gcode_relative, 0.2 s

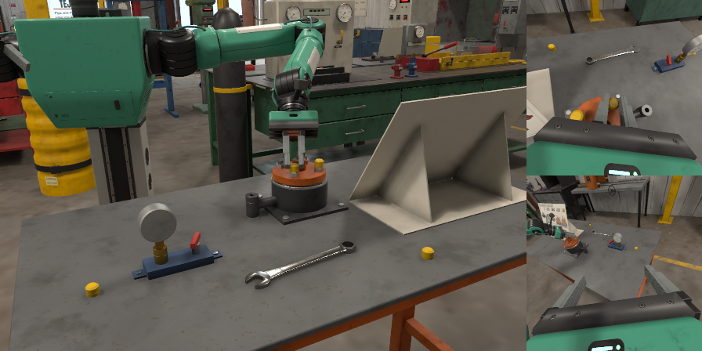R 444 -81 336, 47 70 -53, 82 -58 -4, 110. L 494 521 122, 71 -9 -70, -13 -99 0, 19. Base. Camera 1394 374 426, -94 8 -35, 9 100 -2

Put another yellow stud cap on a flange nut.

T2 G91 G1 X0.0 Y0.0 Z-1.5 A-0.2 B0.1 C0.0 S0.1
